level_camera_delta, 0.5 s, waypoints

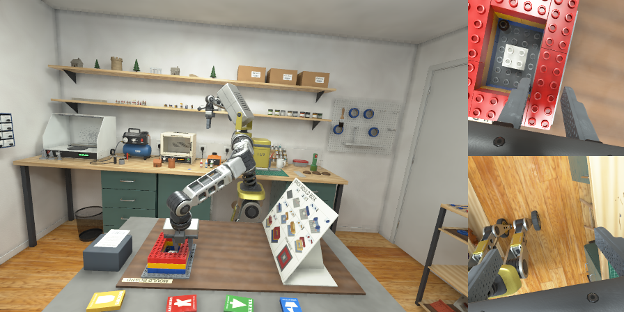R -192 95 1676, 0 100 0, -1 0 100, 110. L -147 470 686, 1 94 35, 100 -3 5, 37. Base. Camera 1379, 1 18 98, 100 -7 0

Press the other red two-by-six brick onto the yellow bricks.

R500500500 L500489507499500502474
